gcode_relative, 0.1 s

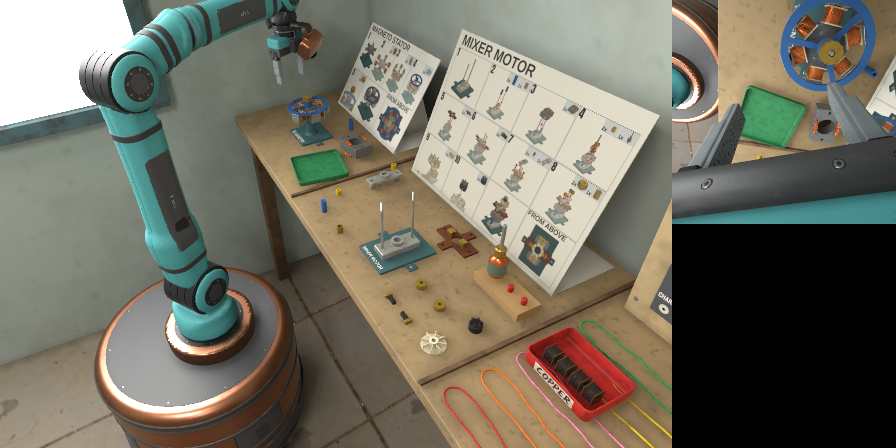R 326 465 234, 0 0 -100, 62 78 0, 80. Camera 545 -952 802, -7 78 -63, 100 3 -7

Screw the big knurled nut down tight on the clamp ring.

G91 G1 X-4.0 Y-7.4 Z3.5
